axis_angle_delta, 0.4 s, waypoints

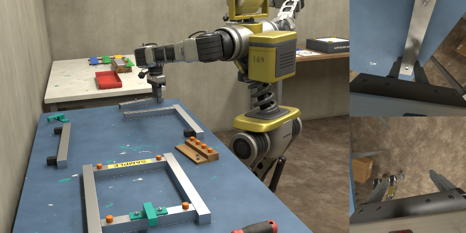R 404 -404 228, 0 0 -100, 0 -100 0, 110. L 532 50 20, 0 0 -100, 96 -27 0, 32. Base. Camera -878 1294 533, 69 -66 -31, -70 -71 -5

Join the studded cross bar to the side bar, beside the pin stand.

left position: 0.0 0.0 1.0; gripper: 0.0
base: 0.0 0.0 0.0
